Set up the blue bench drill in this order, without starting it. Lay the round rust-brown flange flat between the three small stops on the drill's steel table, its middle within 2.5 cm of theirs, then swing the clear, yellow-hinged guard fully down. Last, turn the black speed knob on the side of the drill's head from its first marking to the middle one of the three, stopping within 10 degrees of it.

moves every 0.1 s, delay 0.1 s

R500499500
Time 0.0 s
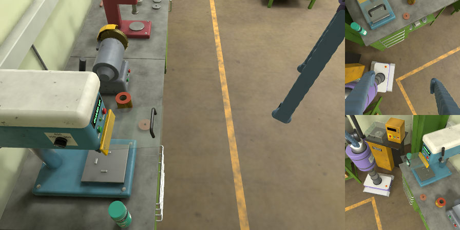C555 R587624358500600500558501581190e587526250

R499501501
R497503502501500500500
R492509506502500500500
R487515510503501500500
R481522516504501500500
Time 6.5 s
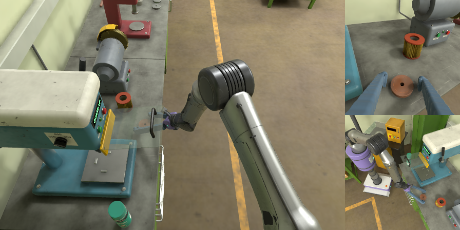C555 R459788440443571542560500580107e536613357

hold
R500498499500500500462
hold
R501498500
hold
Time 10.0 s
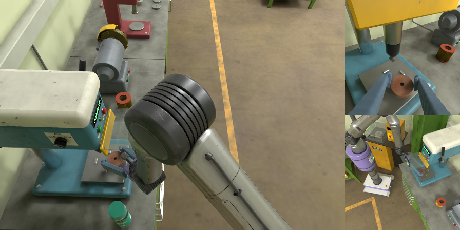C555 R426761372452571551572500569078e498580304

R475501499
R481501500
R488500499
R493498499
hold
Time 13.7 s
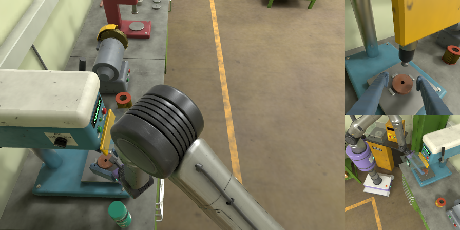C555 R421760367451571550573502569098e495579299

R522482462490502499487
R521477464488503498500
R519469468487504497490
R518460472487504497500
R518454477487505496490
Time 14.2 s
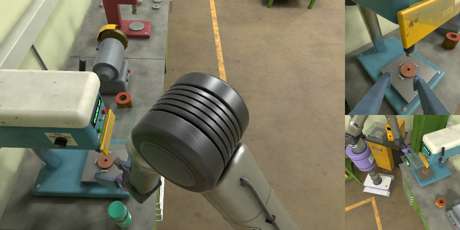C555 R431748348455580539577512563071e508561288

R516456481488505496500
R512460482489504496500
R511463485491505496491
R513459485491506495500
R515452483491507494500
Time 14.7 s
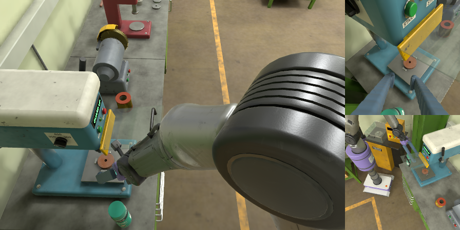C555 R440725336463589525584520551052e533541272

R517448485491507494500
R518448488492507494500
R518449491493508493500
R518448494494509493497
R519448500496509492500
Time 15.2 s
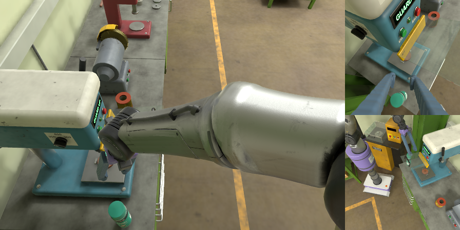C555 R449698329476596516592517536052e548533261

R521449506497509491500
R521452514498509491500
R522455522499509491500
R524459529500509490500
R524465533500509490500
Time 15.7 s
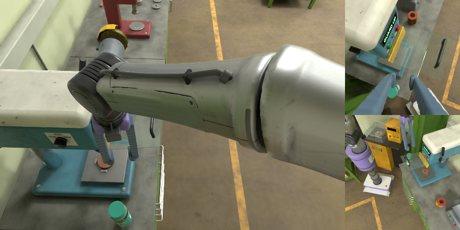C555 R461672336493599515598505519049e551532261

R524474538501509490500
R525482543501509491500
R524491543501508491500
R522499539501507492500
R519507533502505493500
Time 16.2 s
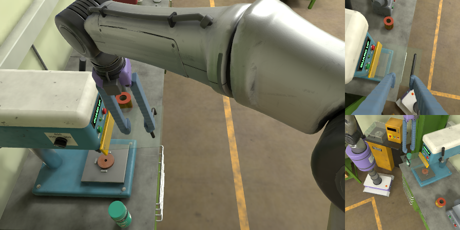C555 R474662356510599513599489503049e543538274

R516511526502504495500
R512513518502503497500
R509515511
R505512505501500499500
R503507501
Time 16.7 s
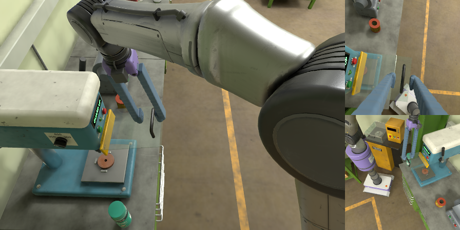C555 R481669368517598513598483497049e539541281

hold
hold
hold
R501499500
hold
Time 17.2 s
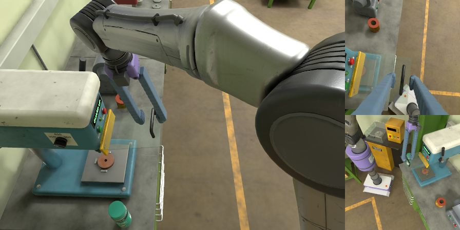C555 R481670368518597513598482498049e539541281

hold
hold
R501499499
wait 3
R502500500500500500487
R502503501500500500480
R502505501
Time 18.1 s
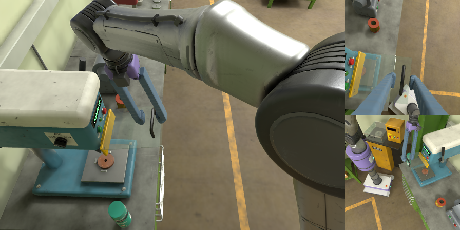C555 R482671368518597513598482498033e539541281

R502506501500500500497
R502505500
R502503500
hold
hold
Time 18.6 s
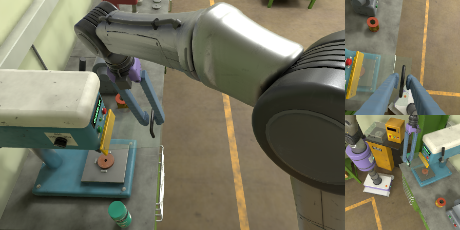C555 R482674368518597513598482497026e539542282

R501498499500500500474
hold
hold
hold
hold
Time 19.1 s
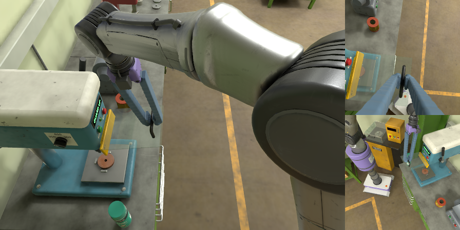C555 R482674368518597513598482498011e539542282

R502501500500500502500
R504504500500500504500
R507509500500500507500
R509514500500500509500
R510519500500500512500
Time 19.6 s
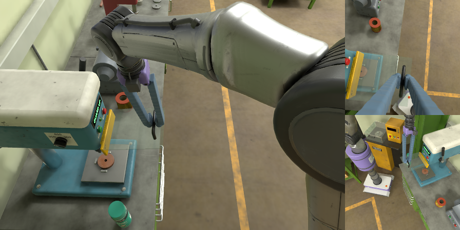C555 R484678368510599514600490498011e543539280

R511522499500500513500
R509524499500500513500
R508527499499501513500
R506528499499501513500
R504528499499501511500
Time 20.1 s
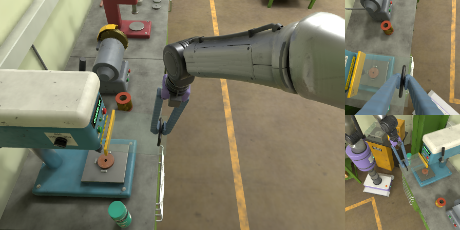C555 R490693368476596515597525499011e562533275

R503525499498501509500
R501522498498501506500
R500521498498501505500
R499520498499501505500
R499519498498500505500
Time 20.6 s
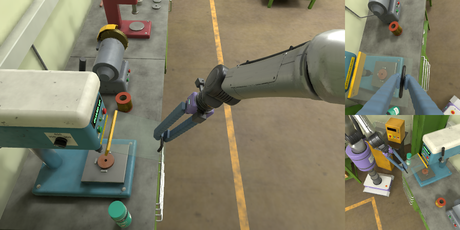C555 R491706369455588517589546498011e567534282

R498519498498499505500
R497520498498498506500
R496520498498498506500
R495521498497498506500
R493524497497499508500
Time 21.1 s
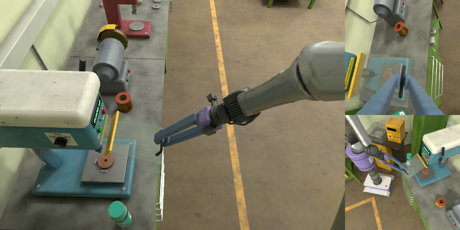C555 R490716369440578517579561499011e569540297

R491526497498499510500
R489526497498499511500
R487525497497498510500
R487524498497499510500
R486521498498499510500
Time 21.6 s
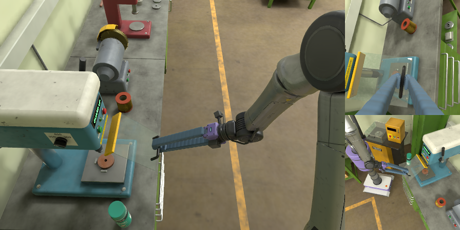C555 R485730369423561517562579499011e571560327

R485520498499499510500
R484519498499499511500
R483518498499499511500
R483517498499499510500
R482516498499499510500
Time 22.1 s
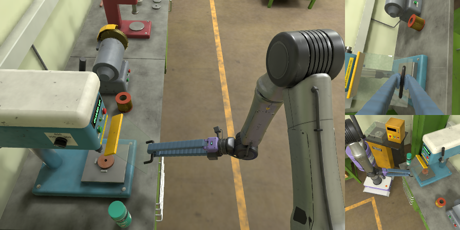C555 R477741370410541517541591500011e572589353

R480515498499499511500
R479514498499500512500
R478514498499500512500
R477513498499499512500
R479510498499499510500
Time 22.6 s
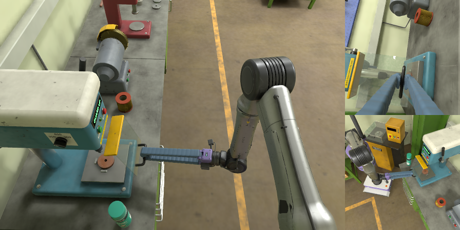C555 R466750370403517517517598500011e567624370

R482507498499500508500
R486504498500500506500
R489502498500500504500
R492500498500500503500
R494499498
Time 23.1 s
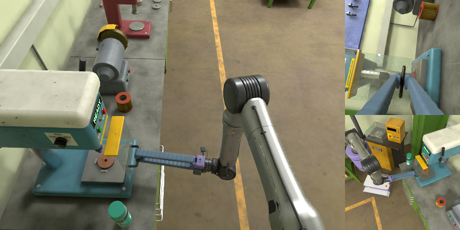C555 R460754370401504516504600500011e560643373

R494499498500500501500
R494499498500500501500
R494499498500500501500
R495498498500500501500
R495498498500500501500
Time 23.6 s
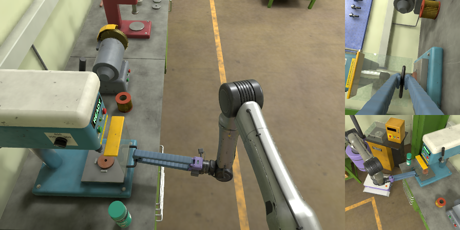C555 R457755370401500516500600500011e558648373

R495498498500500501500
R495498498500500501500
R494499498500500501500
hold
hold
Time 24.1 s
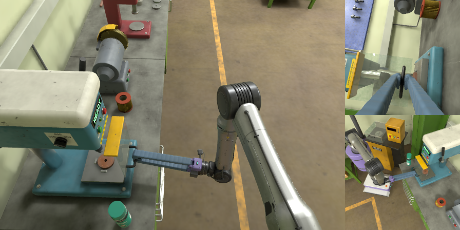C555 R457755370402498517498600500011e557650373

R497499499
R500498500500500500529
hold
hold
R501498499
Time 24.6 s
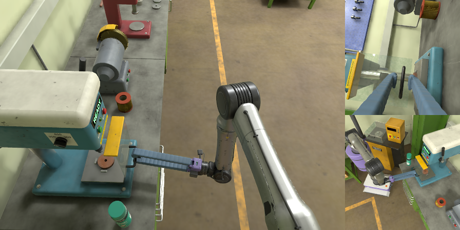C555 R457755371402498518498600500040e557650373

hold
hold
R502498499
R505498498
R510498498
R515495495500499498500
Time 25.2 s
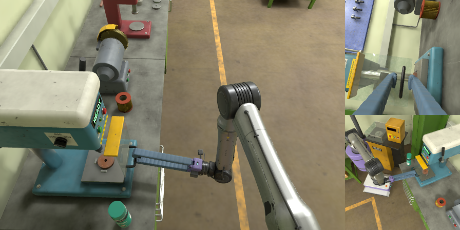C555 R458755370402498518498600500040e559650374

R517492492500498495500
R515486488499497491500
R511482483499496488500
R507480480499495487500
R506480480499495487500
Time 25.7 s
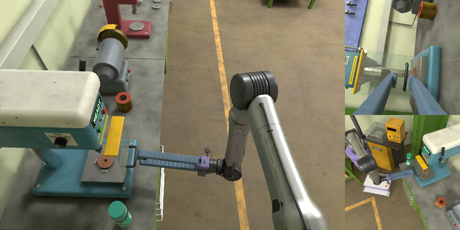C555 R465749364402513514513599499040e566625370

R504480480499495487503
R502479479499495488500
R500479478500495488500
R499479479500496488500
R498478479499497488500
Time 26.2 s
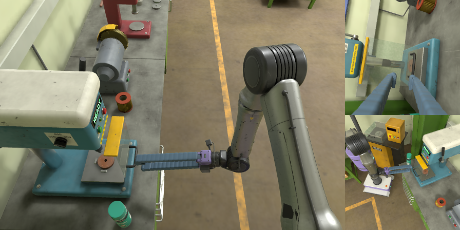C555 R466739353407536507536593499043e563589352

R497479478499497489505
R496479479500498489500
R495479480501498489500
R494478479501498489500
R492478481501499489500
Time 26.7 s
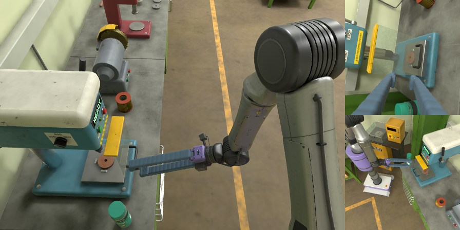C555 R464728341416554504554584500048e556560323

R491477482501500489505
R487476484502500488500
R484474486503501488500
R481473489504503489500
R479474492505504490504
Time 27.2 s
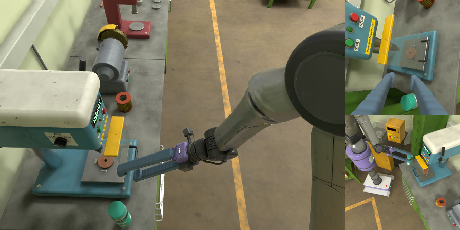C555 R456715333430571507572570501053e553539286

R477475495505504492500
R476476497506505493500
R475476500507506493500
R474476499507507494504
R474476500508507495500
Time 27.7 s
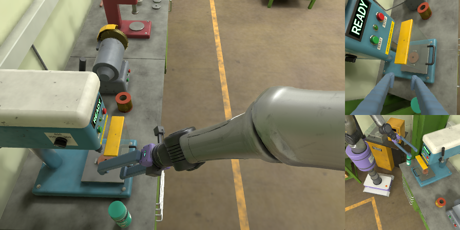C555 R443703331444580522582557501061e552532264

R474476501509507496500
R474476500509508496500
R473474500510508497500
R472474500512508498500
R471473501513509498503
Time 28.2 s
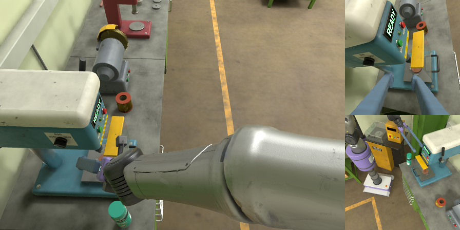C555 R429692331457579543587549497061e544533253

R469474501515509499503
R470477501516509500500
R472478502517508501500
R475481503516507502500
R479484503515506503500
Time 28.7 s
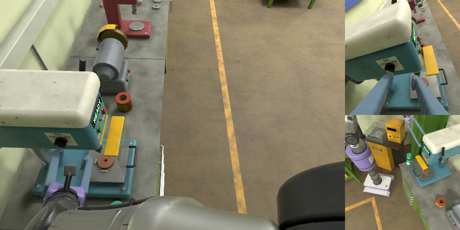C555 R413680332469565569588547495064e524540245

R483487504513505503500
R486491506511504502500
R490496510507502502500
R494500511504500501500
R499501509502500501500
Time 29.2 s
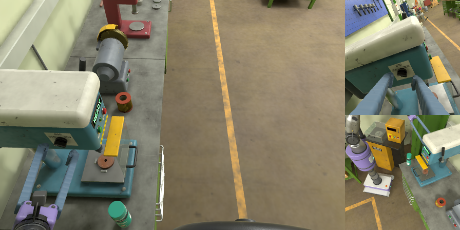C555 R405676336474551582587549497064e510547243

hold
R501499500
hold
hold
R500499502500500500497
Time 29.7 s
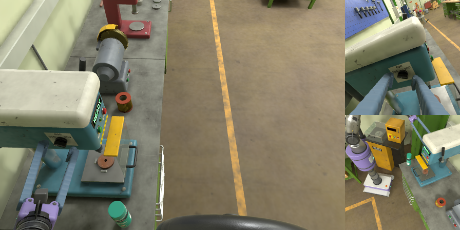C555 R405676338474550583587550498064e510548243

R499500505500500500493
R498502508
R498502509500499500500
R498501507
R500500504
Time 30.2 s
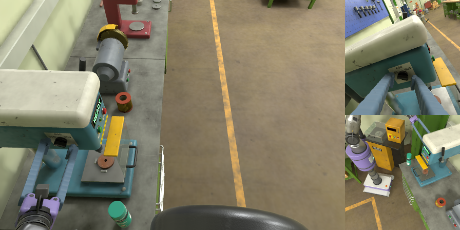C555 R404678341473550583587550498057e509549245

R501499502
R501498500500500500497
R501498500
R501498500500500500474
hold
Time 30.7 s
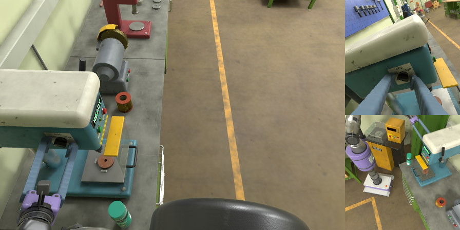C555 R403678343473550582587550498049e508549246

hold
hold
hold
R500498499500500502500
R500498499500500504500
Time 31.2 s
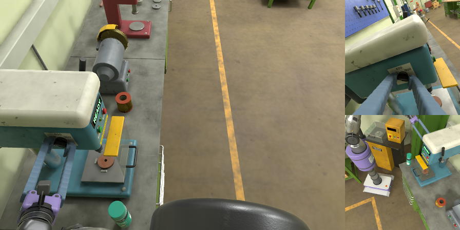C555 R403678343473550582586551498039e508549246

R500498500500500508500
R500498500500500512500
R500498500500500515500
R500497500500500517500
R500497500500500517500
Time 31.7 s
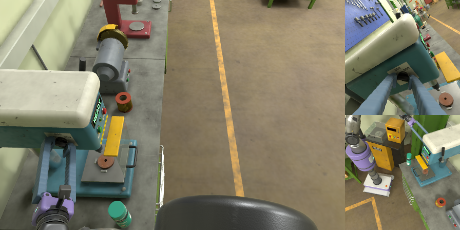C555 R403678343462541583571571498039e509548246

R500497500500500517500
R500497500500500517500
R500497500500500517500
R500497500500500517500
R500497500501500517500
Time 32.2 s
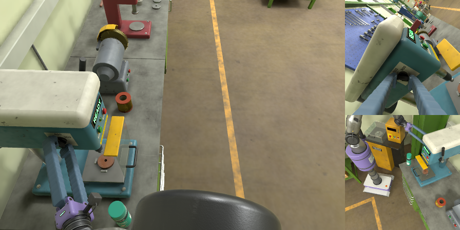C555 R403677343450525583543590499039e503553248

R500497500501500517500
R500497500501500518500
R500497500501501517500
R501497500501501515500
R501497500501501512500
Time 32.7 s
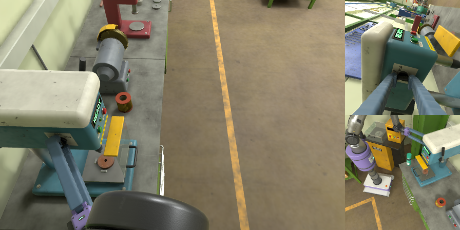C555 R403677343444507583511599499039e490564251

R501497500501501509500
R501498500501501506500
R501498500501501504500
hold
R501498500501500500524
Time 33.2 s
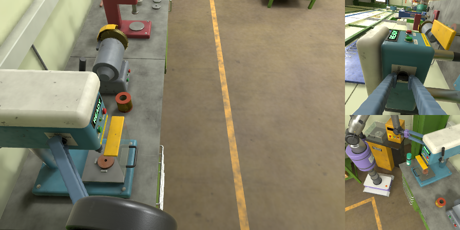C555 R403676343444501583500600499039e485569252

hold
hold
hold
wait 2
R502498499
R503498495
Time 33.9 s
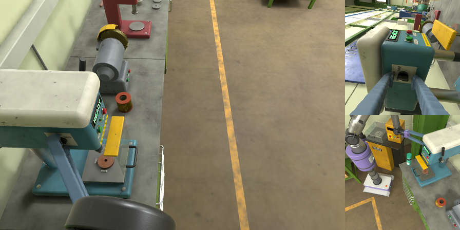C555 R403676343444500583500600500063e484570252

R505498490
R509499483
R512499476
R514498471
R515498469
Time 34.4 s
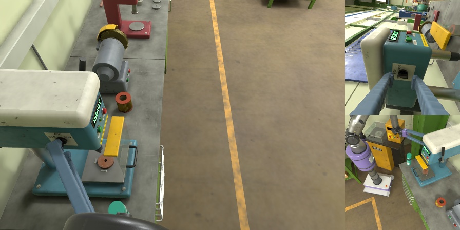C555 R407676334444500583500600500063e484569244

R513498473
R510499480
R507499487
R505498492
R502498496
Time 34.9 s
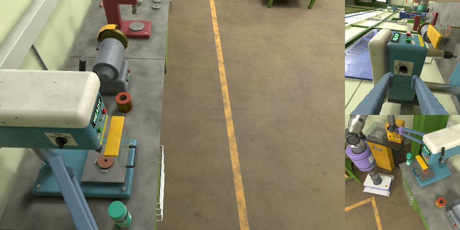C555 R412676323444500583500600500063e484568235

R501498499
hold
hold
hold
hold
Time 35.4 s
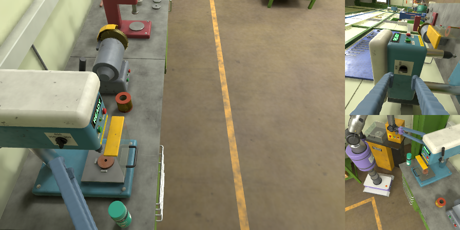C555 R412676322444500583500600500063e484568235

hold
hold
hold
hold
hold
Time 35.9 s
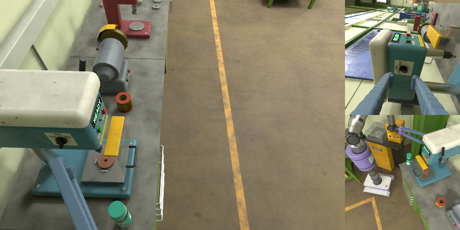C555 R412676322444500583500600500063e484568235

done
